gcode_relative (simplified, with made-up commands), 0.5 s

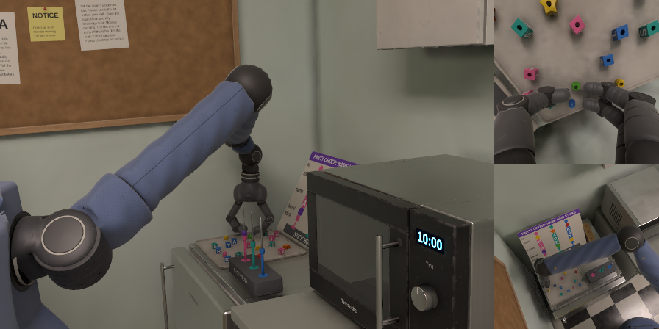R 826 -580 23, 2 5 -100, 11 99 5, 19, tips 0 -21 158, 15 20 160, -15 20 160. Base. Camera -1040 -617 597, 98 2 -18, 1 -100 -5

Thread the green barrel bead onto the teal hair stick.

G91 G1 X-0.8 Y0.1 Z-16.7 A0.0 B0.0 C0.0 S18.6
